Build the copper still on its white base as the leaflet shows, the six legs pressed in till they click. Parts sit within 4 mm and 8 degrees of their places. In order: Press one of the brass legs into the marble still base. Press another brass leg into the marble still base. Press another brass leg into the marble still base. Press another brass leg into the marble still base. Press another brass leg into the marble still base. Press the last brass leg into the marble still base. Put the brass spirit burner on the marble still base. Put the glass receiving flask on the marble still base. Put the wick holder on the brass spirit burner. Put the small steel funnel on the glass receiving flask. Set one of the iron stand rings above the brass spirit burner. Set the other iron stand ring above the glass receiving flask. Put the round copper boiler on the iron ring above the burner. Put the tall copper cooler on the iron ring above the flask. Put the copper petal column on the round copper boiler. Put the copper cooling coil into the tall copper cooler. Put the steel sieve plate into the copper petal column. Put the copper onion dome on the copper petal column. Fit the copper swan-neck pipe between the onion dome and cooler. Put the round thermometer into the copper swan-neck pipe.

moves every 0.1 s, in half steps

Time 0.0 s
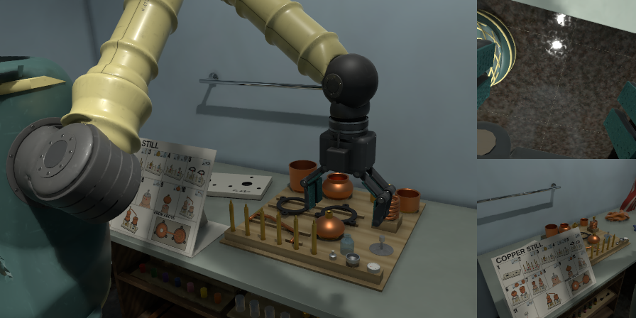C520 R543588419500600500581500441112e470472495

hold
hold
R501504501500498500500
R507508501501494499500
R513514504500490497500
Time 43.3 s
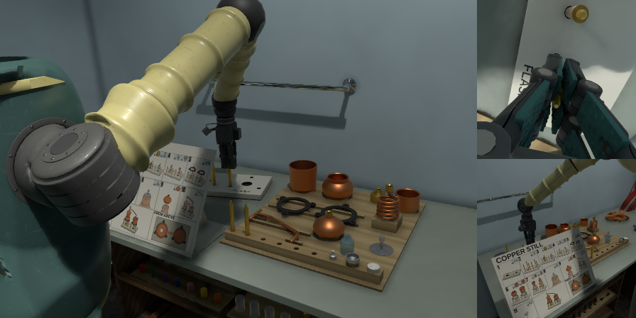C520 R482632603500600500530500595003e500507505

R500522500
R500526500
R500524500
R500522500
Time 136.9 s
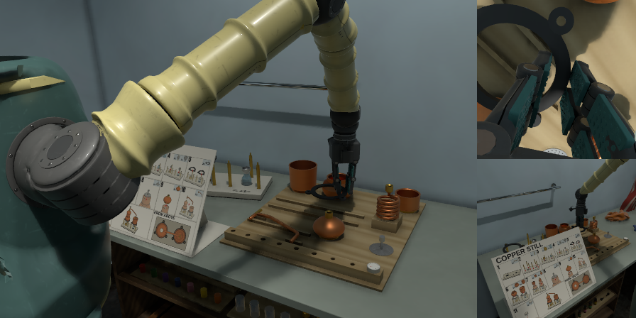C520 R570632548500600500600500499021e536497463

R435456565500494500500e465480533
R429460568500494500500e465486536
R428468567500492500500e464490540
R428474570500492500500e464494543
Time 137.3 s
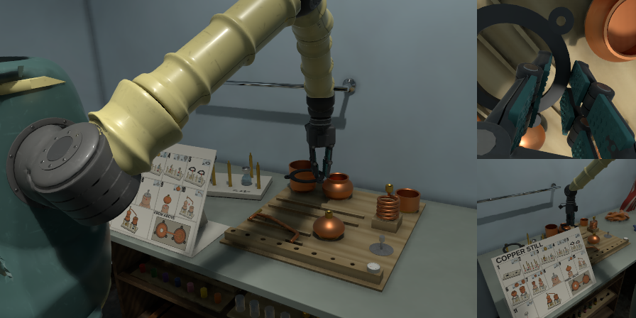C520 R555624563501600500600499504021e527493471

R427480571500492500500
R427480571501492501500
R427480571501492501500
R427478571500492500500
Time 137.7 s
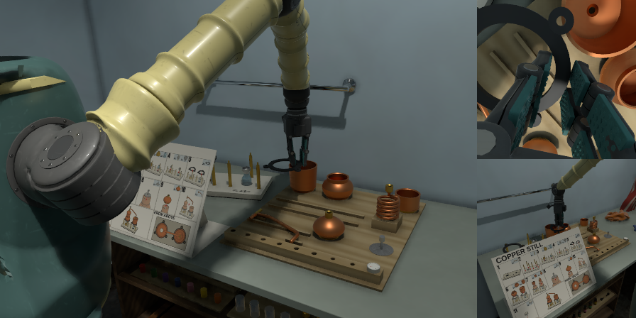C520 R539620579501600500599499510021e518493482

R427484571500492500500
R425486573501492501500
R427492571501492501500
R427496571501492501500e462526547
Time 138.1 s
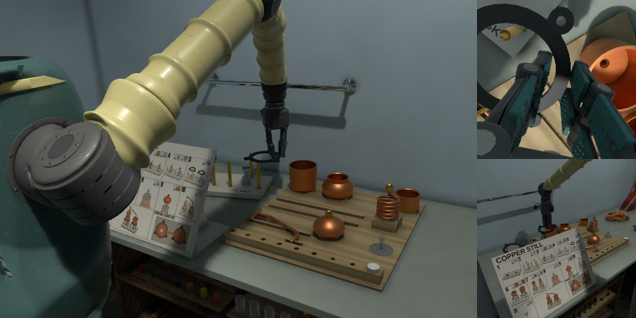C520 R522618595500600500599500516021e508495492

R427500571500492500500e461530548
R431502567501494499500e460528544
R444512552503494500500e468528538
R463516534501496501500e481526526
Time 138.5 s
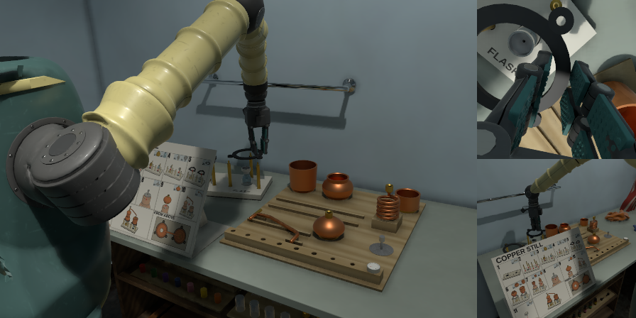C520 R510619607501600500598499521021e500502502

R482512516
hold
hold
hold
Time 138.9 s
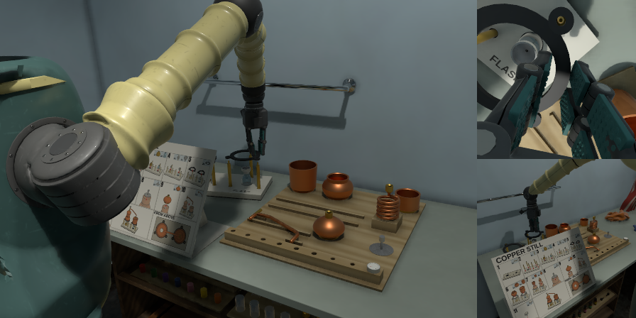C520 R508621609501600500598499521021e499504504

hold
hold
hold
R501498499
hold
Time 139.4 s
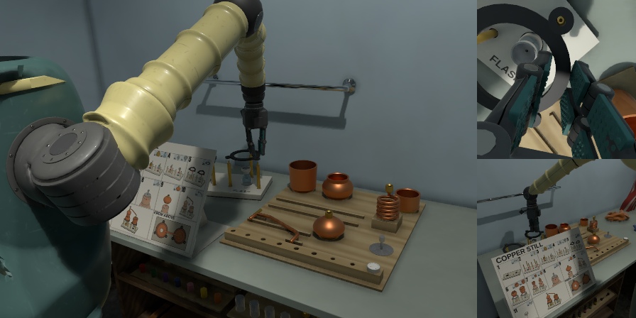C520 R508621609501600500598499521021e499504504

hold
hold
hold
R497502500
R497506500500498500500
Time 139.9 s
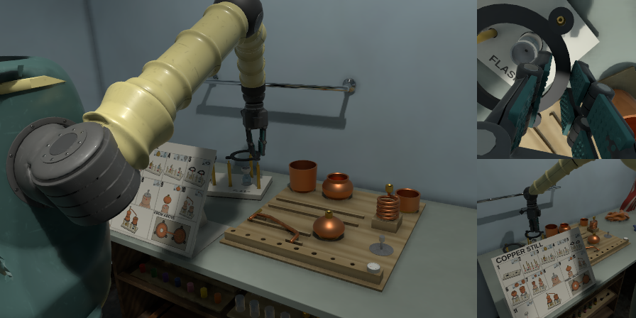C520 R508622609501600500598499521021e499504504

R500508500
R500506500
R500506500
R499508499
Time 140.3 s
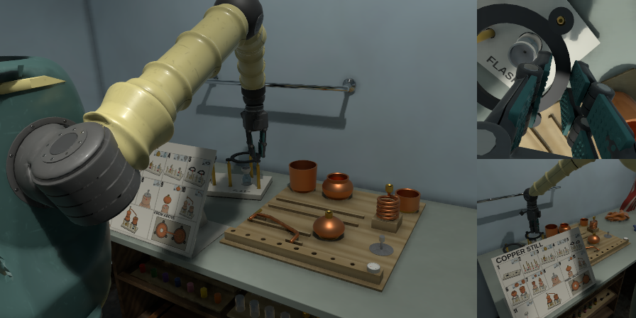C520 R508624609501600501598499522021e499505505

R499508499
R499508499
R500508500
R500508500
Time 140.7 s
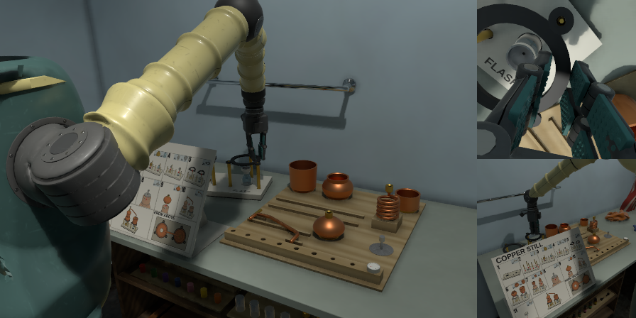C520 R508626609501600500598499522021e499506505

R500506500
R499504499
hold
hold
hold
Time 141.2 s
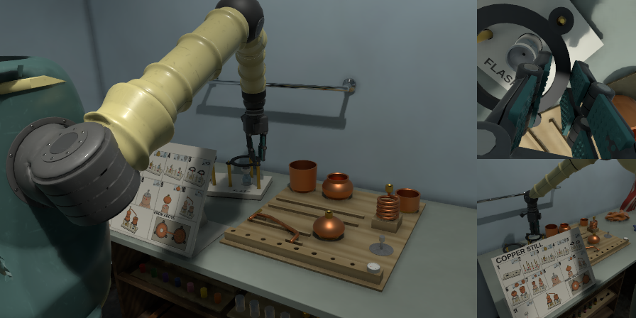C520 R508627609500600500598500522021e499507505

R500502500499500499511
hold
hold
hold
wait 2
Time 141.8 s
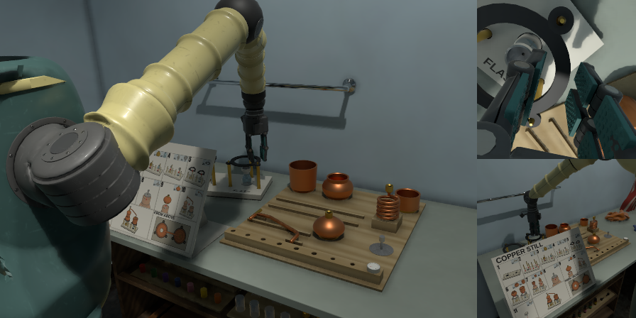C520 R508627609501600500598499522032e499507506

hold
R506476497500498500540
R517456494500494500540
R540456483501488501540
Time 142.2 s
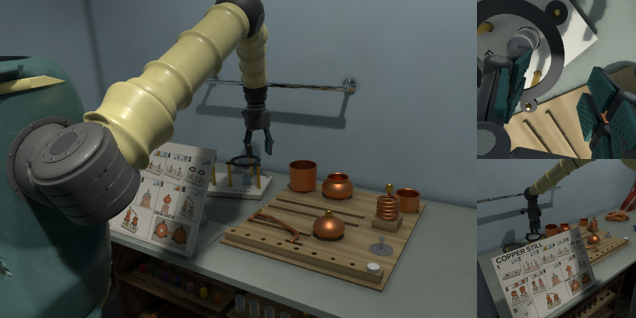C520 R510621608501600500597499525070e500505504

R564478472501480501534
R585496464500472500500
R594506459500468500500
R596510457500468500500
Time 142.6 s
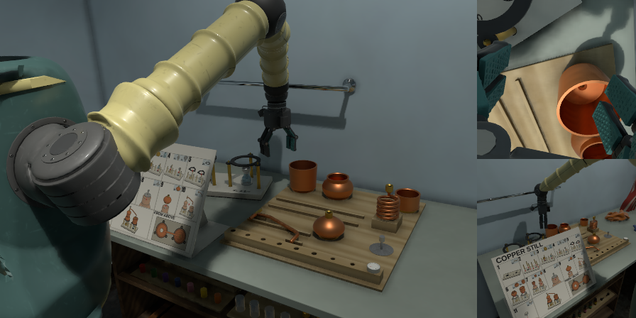C520 R529620600500600501589499545092e511504496

R596510457499468501500e566524457
R596512457499468501500e563528458
R597514459500468500500e558526458
R594512459500470500500e552526461
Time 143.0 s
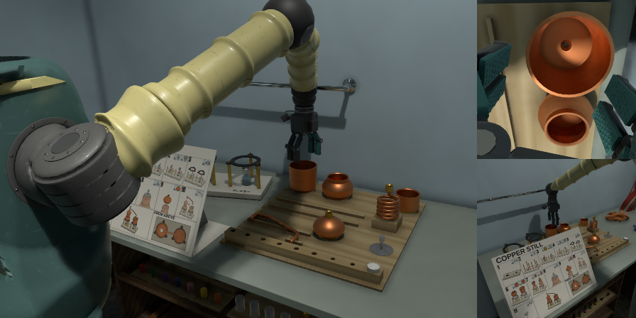C520 R551623590499600500575500566092e525510487

R594512456499470499500e549528461
R594514459500468500500
R590518461500470500500
R568524470501478499500
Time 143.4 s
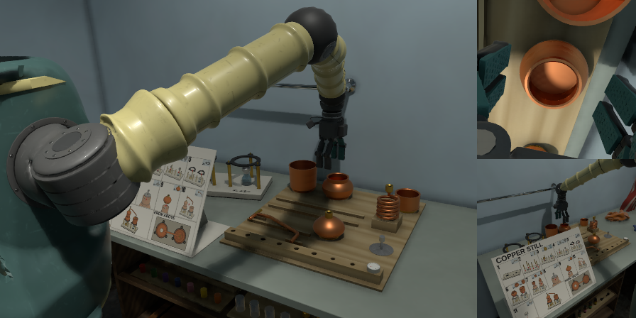C520 R571626581499600500559500581092e535517479

R542526481501486499500
R519516491
R504506498499498499500
R499498501
